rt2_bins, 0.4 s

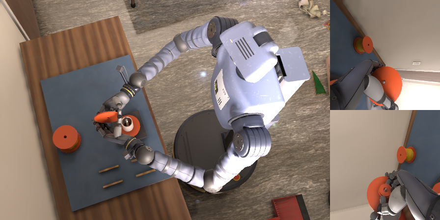R 568 -6 1035, 23 88 41, 87 1 -50, 23, tips 17 21 107, 17 72 108, 6 45 63, -10 43 56, -22 42 51. L 571 -10 1038, 17 -94 29, -87 0 50, 96, tips 15 18 120, 21 -108 123, 4 -104 125, -13 -105 122, -28 -102 104. Base. Camera 430 505 2355, -7 -36 -93, -99 16 1

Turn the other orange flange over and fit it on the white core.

0 128 128 128 128 128 128 235 128 128 128 128 128 128 128 128 128 128 128 128 128 128 128 128 128 128 128 128 128 10 128 123 129 128 130 128 128 129 128 128 131 128 128 130 129 128 128 128
